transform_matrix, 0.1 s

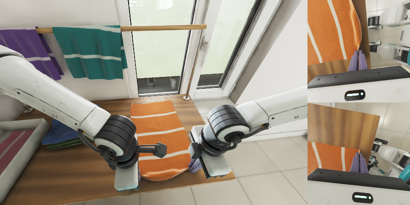R 307 -142 14, 1 4 -100, -99 -12 -1, 3. L 281 60 14, 1 -5 -100, -99 -12 -1, 5. Base. Head 0 42. Camera 153 0 467, 74 0 -67, 0 -100 0
right matrix: 0.123 -0.992 0.006 0.307 -0.992 -0.122 0.042 -0.142 -0.041 -0.011 -0.999 0.014; gripper: 0.003
left matrix: 0.121 -0.993 0.014 0.281 -0.991 -0.122 -0.045 0.060 0.047 -0.008 -0.999 0.014; gripper: 0.005
base: 0.000 0.000 0.000
head: 0.000 0.734

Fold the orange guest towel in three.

right matrix: 0.123 -0.992 0.006 0.308 -0.991 -0.123 0.045 -0.142 -0.044 -0.012 -0.999 0.016; gripper: 0.000
left matrix: 0.122 -0.992 0.013 0.281 -0.991 -0.123 -0.045 0.061 0.046 -0.008 -0.999 0.016; gripper: 0.007
head: -0.002 0.733
